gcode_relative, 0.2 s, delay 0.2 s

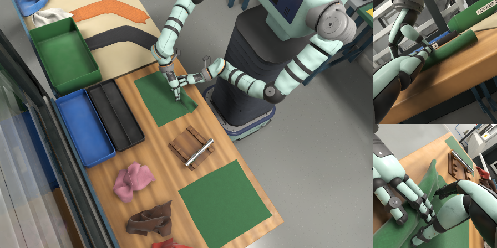R 543 1 818, 0 0 -100, 6 100 0, 81, tips 13 -11 103, 18 89 104, 3 90 105. L 479 -26 769, 48 -27 -84, -88 -13 -46, 23, tips 47 -88 62, 22 -120 81, 3 -126 88. Base. Camera 900 562 1938, -27 -31 -91, -87 49 8

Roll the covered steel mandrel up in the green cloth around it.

T1 G91 G1 X4.9 Y0.5 Z3.1
T2 G91 G1 X6.6 Y-0.1 Z-0.2 A0.0 B0.0 C0.0 S20.7
T2 M100 (middle) 0.3 -0.9 -0.7
